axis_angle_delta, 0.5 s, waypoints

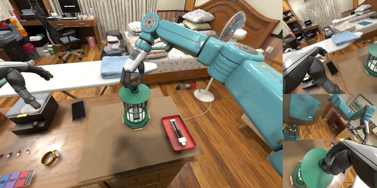R 530 -112 247, -1 0 -100, -40 92 0, 32, tips 15 23 124, 23 70 126, 6 70 125. L 511 181 302, 2 -39 -92, -100 -4 0, 96, tips 14 27 114, 21 -121 115, 4 -122 116. Base. Head -17 42. Camera 153 -25 536, 71 -22 -67, -30 -95 0

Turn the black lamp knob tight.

right position: 0.0 0.0 0.1; rotation: -0.01 -0.02 -1.00 7.9; gripper: 1.3; thumb: 0.0 0.4 0.0; index: 0.0 -0.5 -0.1; middle: 0.0 -0.5 0.0
left position: 0.0 0.0 0.0; gripper: 9.6; thumb: 0.1 0.0 0.0; index: 0.0 0.1 0.0; middle: 0.0 0.0 0.0
head: 0.1 0.0
